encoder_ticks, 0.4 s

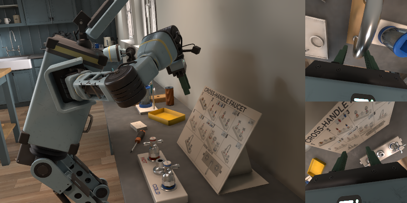R joints 125 67 -75 117 89 -103 71, 466 -354 307, 29 -7 -96, -39 -92 -5, 56. L joints 113 89 -85 103 -89 94 -167, 401 535 168, 0 0 -100, -3 -100 0, 50. Torso joints 423. Base. Camera 117 -1303 570, 21 93 -29, 97 -24 -7
3473,2816,1200,3374,3066,880,2855,56,3335,3055,1083,3224,1031,3112,151,50,423,0,0,2048

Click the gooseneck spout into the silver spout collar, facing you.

3473,2816,1200,3374,3066,880,2855,56,3335,3055,1083,3224,1031,3112,156,10,423,0,0,2048
